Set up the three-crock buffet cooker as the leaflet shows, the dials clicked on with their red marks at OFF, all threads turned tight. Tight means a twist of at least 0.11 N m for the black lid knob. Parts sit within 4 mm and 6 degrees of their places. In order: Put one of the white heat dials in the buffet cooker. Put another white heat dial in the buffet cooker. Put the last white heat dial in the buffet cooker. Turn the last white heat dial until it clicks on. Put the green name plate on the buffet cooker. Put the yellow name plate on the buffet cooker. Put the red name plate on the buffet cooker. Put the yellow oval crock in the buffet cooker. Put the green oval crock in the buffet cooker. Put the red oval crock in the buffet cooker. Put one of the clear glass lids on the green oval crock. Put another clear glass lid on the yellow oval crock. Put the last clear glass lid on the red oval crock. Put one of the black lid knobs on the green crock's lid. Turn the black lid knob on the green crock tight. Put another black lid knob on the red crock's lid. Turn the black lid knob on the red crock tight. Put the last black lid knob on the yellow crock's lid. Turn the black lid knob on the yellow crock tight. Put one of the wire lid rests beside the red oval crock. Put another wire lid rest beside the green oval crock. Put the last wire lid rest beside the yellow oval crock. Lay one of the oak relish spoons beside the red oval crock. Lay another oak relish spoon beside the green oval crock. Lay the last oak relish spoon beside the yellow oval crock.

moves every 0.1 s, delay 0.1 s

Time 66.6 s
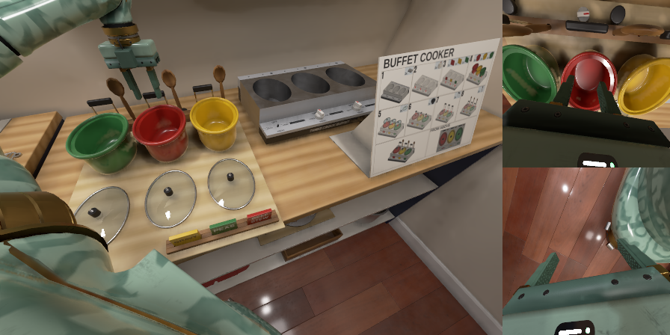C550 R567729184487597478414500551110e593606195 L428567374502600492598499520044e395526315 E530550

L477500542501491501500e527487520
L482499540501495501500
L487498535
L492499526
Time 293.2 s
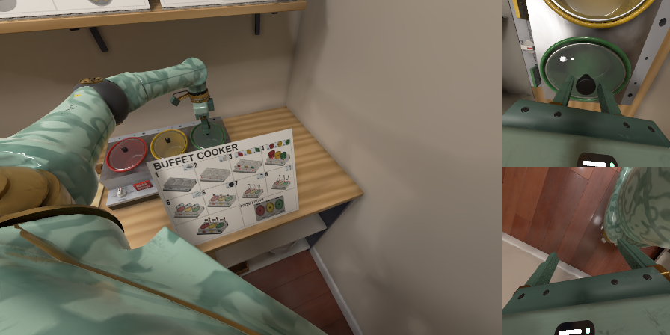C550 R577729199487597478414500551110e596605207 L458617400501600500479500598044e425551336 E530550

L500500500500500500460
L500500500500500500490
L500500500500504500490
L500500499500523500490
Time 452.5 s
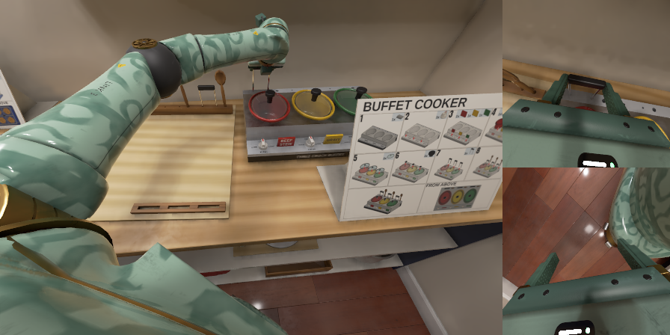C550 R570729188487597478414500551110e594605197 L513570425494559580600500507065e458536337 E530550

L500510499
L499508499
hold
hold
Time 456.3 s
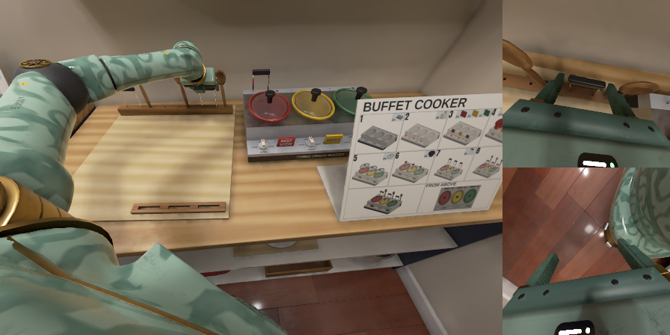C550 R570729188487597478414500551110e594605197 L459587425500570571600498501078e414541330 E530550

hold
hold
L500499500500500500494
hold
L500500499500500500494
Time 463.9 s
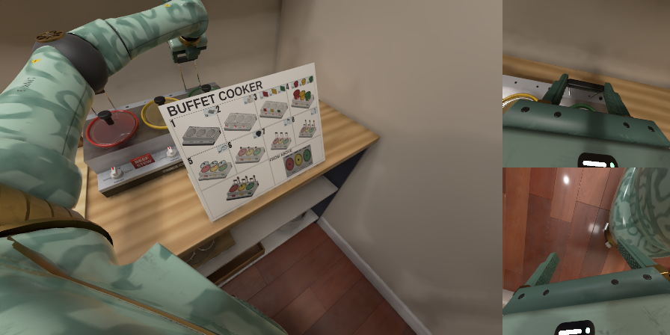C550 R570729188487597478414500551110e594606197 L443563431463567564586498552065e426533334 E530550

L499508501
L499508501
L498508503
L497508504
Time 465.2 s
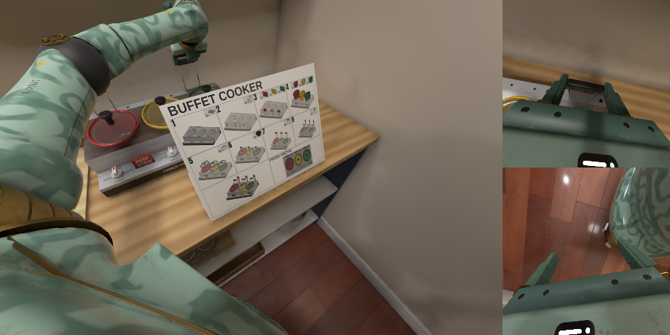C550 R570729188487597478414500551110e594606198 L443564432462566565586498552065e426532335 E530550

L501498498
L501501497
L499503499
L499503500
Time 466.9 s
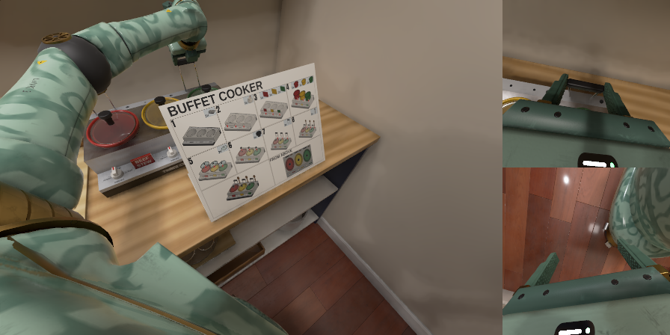C550 R570729188487597478414500551110e594606198 L443566432463567564586498552065e426534335 E530550

L501520500
L500514500
L500510499
L500507499
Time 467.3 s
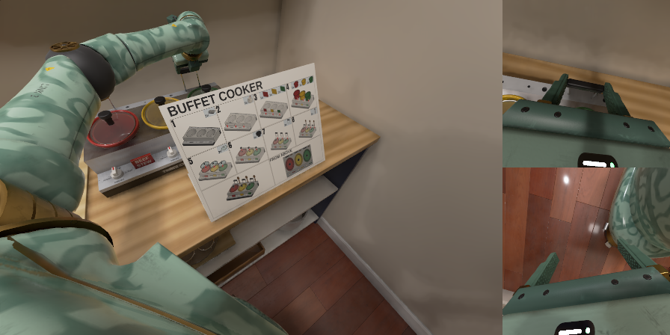C550 R570729188487597478414500551110e594606198 L443573432462567564585498552065e426536335 E530550

L500506500
hold
hold
L500506500499500500513
hold
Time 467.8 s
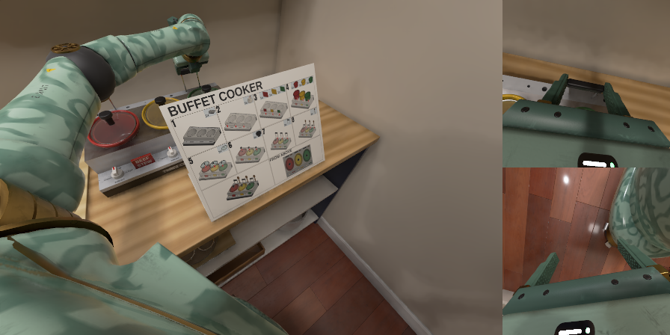C550 R570729189487597478414500551110e593606198 L443573433462566565585498552065e426537335 E530550

hold
hold
L503494494
L508488487
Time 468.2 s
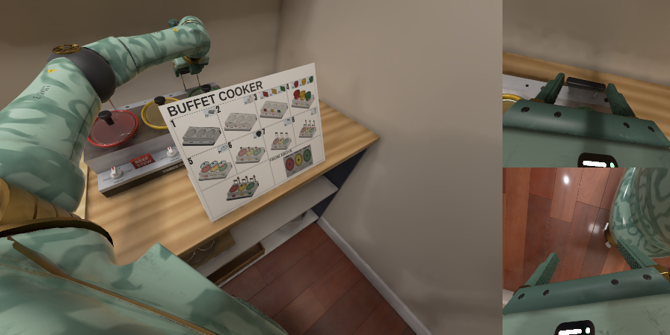C550 R570729188487597478414500551110e594606198 L443574432462567564585499552078e426537335 E530550

L511477486499504500500
L513464491499510500500
L512460497499512500500e492484495
L509465501499512500500e495484496
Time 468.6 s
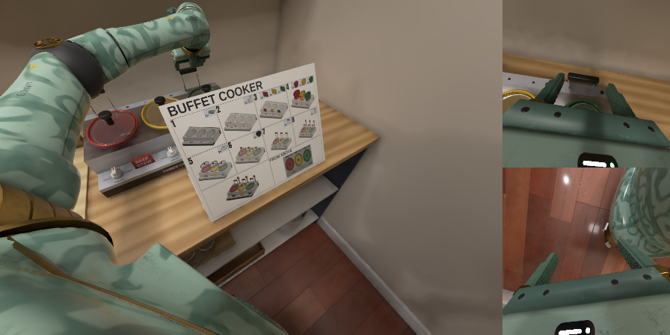C550 R570729188487597478414500551110e594606198 L448562427469567567590499543078e422532333 E530550

L505478502499508500500e497491497
L502490501500504500500
hold
hold
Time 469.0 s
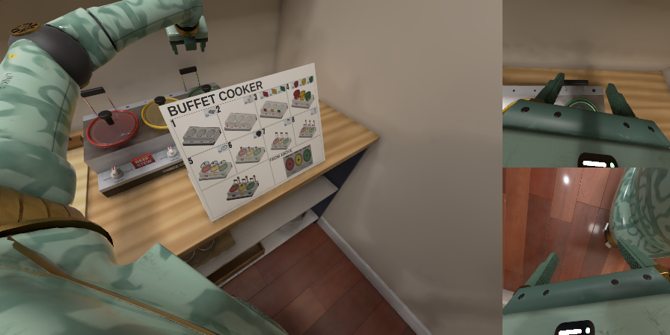C550 R570729188487597478414500551110e594606197 L450554428475567570594499534078e421529332 E530550

hold
hold
B500500501
B495504509
B487510524
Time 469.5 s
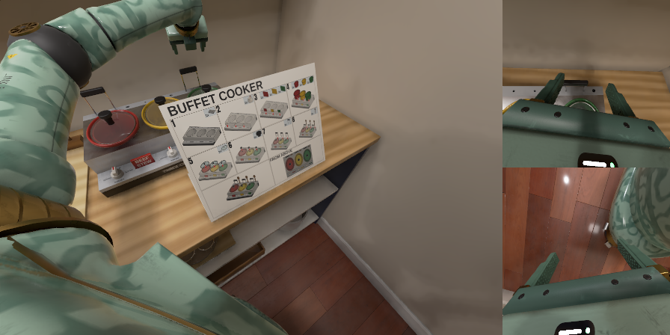C550 R569729188487596477414500551110e593606197 L450554428475567570594500534078e420529332 E530550

B479515540
B472520554
B466523563
B464524566
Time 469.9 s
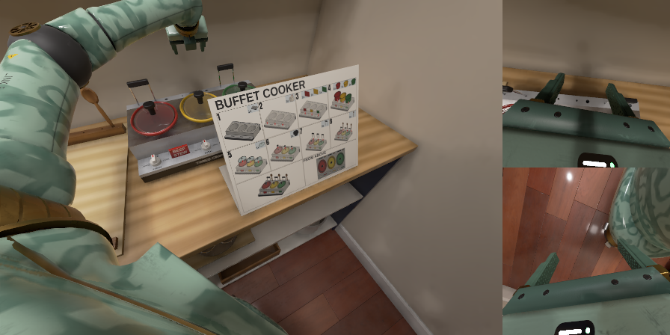C550 R570729188487597477414500551110e594606197 L450555428475567570594499534078e421529332 E530550

B465524565
B468522559
B474519549
B482513534
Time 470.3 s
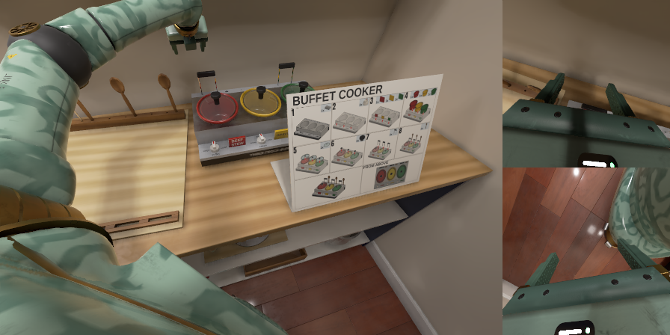C550 R571729188487597478414500551110e594606198 L450555428476567570594499534078e421529332 E530550

B491507517
B495506511
B493511520
B488519535
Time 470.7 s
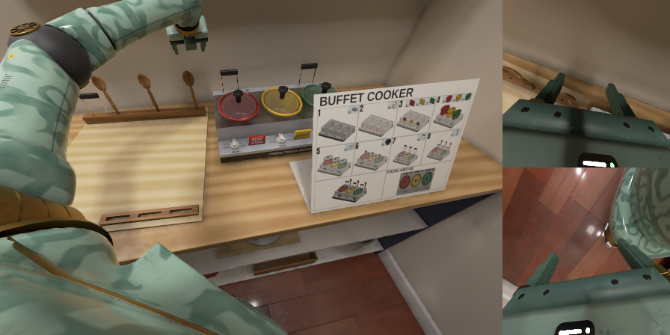C550 R569729188486596478414500551110e592606197 L450554428475567570594500534078e419529332 E530550

B482527549
L496500500500500499500 B478532559
B477534564
B477535565
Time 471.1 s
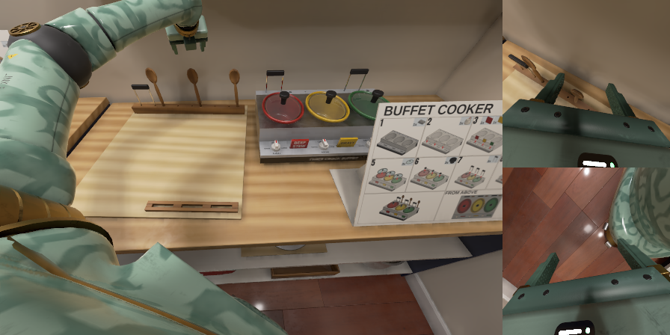C550 R570729188487597478414500551110e594606197 L450555428475567570594499534078e421529332 E530550

B478533562
B481528552
B485522540
B491514524
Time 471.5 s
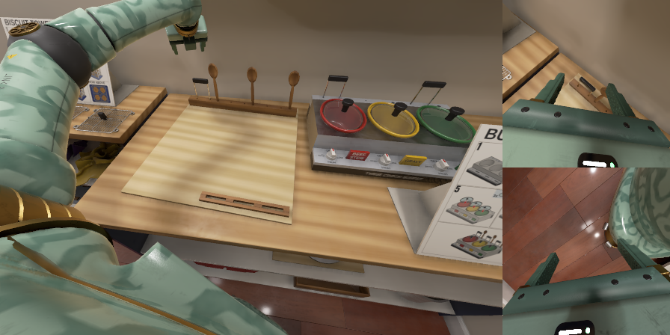C550 R571729188487597477414500551110e594606198 L450555428476567570594498534078e421529332 E530550

hold
hold
hold
hold
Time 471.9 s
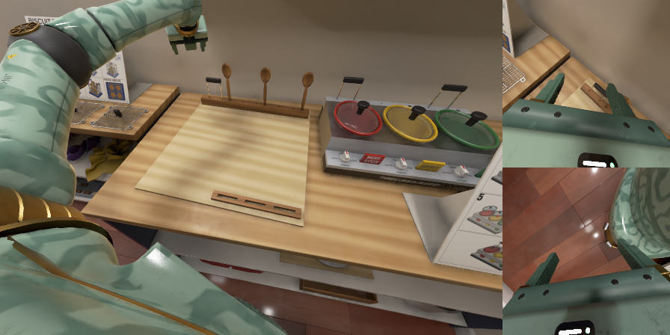C550 R570729188487597478414500551110e593606197 L450554428476567570594499534078e420529332 E530550

hold
hold
hold
L500499499
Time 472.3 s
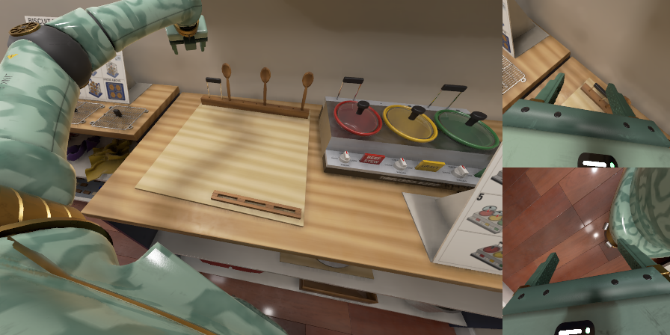C550 R570729188487597478414500551110e594606197 L450555428476567570594499534078e421529332 E530550

hold
hold
L503506501500504500500
L506513502500508500500
L508520503499513500500
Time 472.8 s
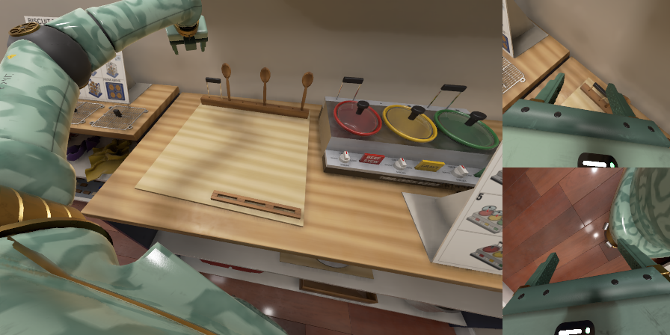C550 R570729188487597478414500551110e594606198 L451556428478567571595499530078e420531332 E530550

L510524504499516500500
L512526504499517500500
L513528504499518500500
L512528504499518500500
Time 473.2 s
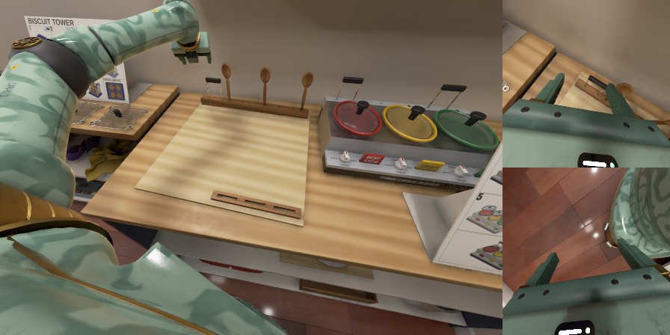C550 R570729188487597478414500551110e594606197 L456567430495568573600500508078e416535331 E530550

L512527503499517500500
L511524502499516500500
L508519502500513500500
L505513501500509500500
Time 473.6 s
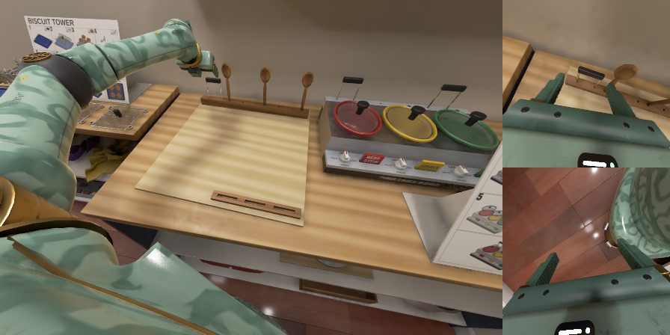C550 R570729188487597478414500551110e594606197 L461578432512569571599500483078e416540331 E530550

L504508500500506500500
L502503500
hold
hold
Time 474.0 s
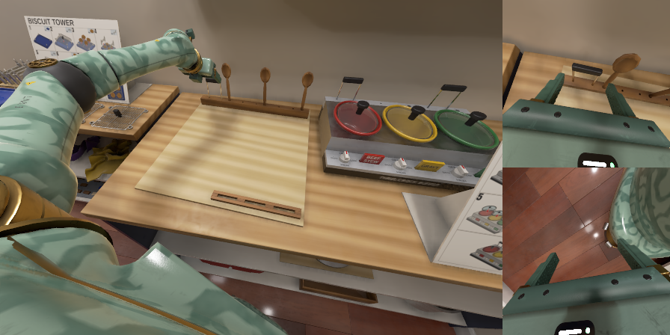C550 R570729188487597478414500551110e594606197 L462581432517569570597500476078e416541331 E530550

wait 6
L501503506499500499500
L502507513
L505511517500500499500
L505511518500500499500
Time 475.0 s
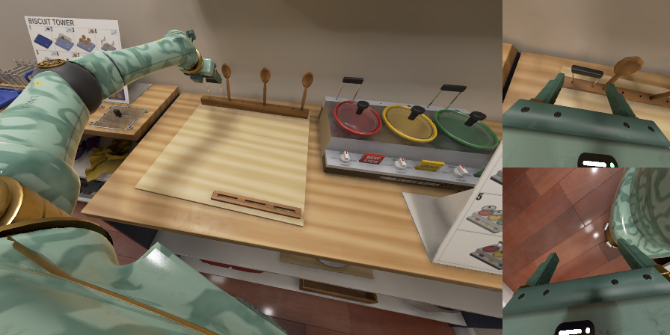C550 R570729188487597478414500551110e594606197 L463583436518570570597499476078e422543333 E530550

L503509515
L502506510
L501503505
hold
